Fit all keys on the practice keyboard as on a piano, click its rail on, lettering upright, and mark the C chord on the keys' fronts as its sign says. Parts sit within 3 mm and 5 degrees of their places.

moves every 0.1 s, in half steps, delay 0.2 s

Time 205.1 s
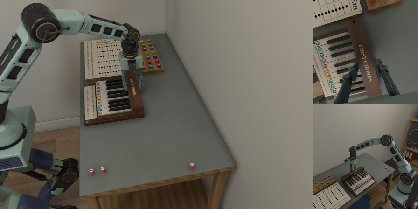C541 R470689504497599511598500521051e413583443

R500498498
R500494498
hold
hold
hold
R500498500
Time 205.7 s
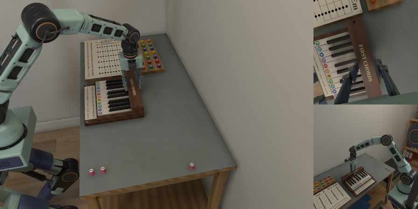C541 R470689504497599511598500521051e413582442

hold
hold
hold
R500500500500500500511
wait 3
R498494498
R498478492
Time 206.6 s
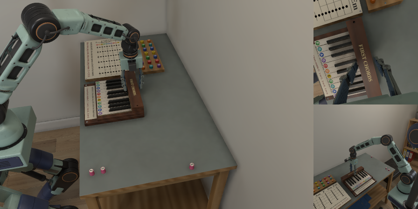C541 R470689504497599511598500521062e413583442

R495468478498500500500
R487470449
R476478419498500500500
R469486394498500498500
R466494382496500500500
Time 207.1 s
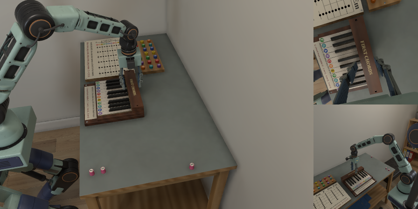C541 R468683496498599510598500521062e406576436

R464498376
R464500376496500500500
R464500376494500500500
R464500378
R464500376496500502500
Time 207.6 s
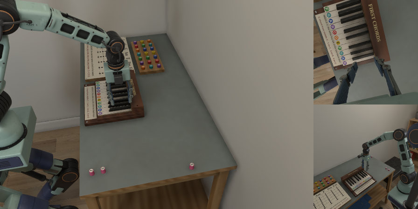C541 R458681463500600508598499521062e389565424

R464500376494500500500
R464500378
R464500378496500502500
R464500378494500502500
R466504378
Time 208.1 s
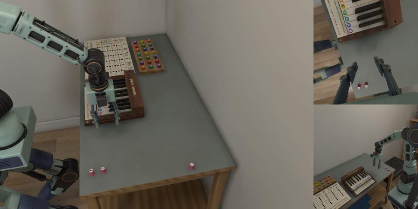C541 R448681429500600505598499521062e375561419

R466514378494500500500
R470528392
R478544427
R488552455
R497542482
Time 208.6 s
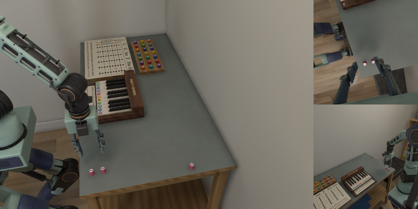C541 R438685399500600502598500521062e373561415

R500524496
R502510500
R500504502498500500500
R500500502
hold
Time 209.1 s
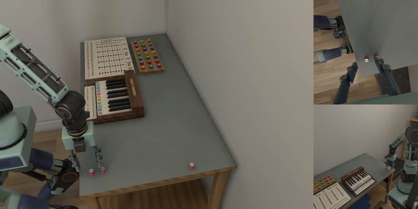C541 R437694395500600501598500521062e377562412

hold
R500500500500500500468
hold
hold
hold
